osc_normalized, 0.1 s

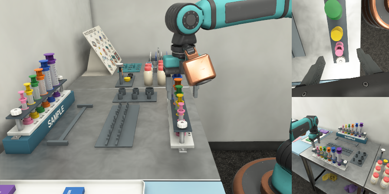R 604 -14 152, 0 -1 -100, -97 25 0, 70. Camera 941 641 430, -29 -88 -36, -94 33 -4

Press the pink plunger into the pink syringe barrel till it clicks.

[-0.072, 0.031, 0.138, 0.000, 0.000, 0.000, -0.28]
